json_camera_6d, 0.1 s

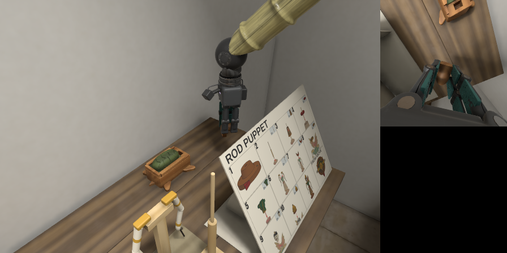R 123 -6 789, 5 82 57, -8 -56 82, 27. Camera 587, -4 -82 -57
{"arm": {"position": [0.123, -0.006, 0.789], "rotation": [-0.995, 0.090, -0.040, -0.083, -0.562, 0.823], "gripper": 0.027}}

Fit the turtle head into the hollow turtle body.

{"arm": {"position": [0.060, 0.000, 0.786], "rotation": [-0.925, 0.248, -0.289, -0.378, -0.508, 0.774], "gripper": 0.000}}
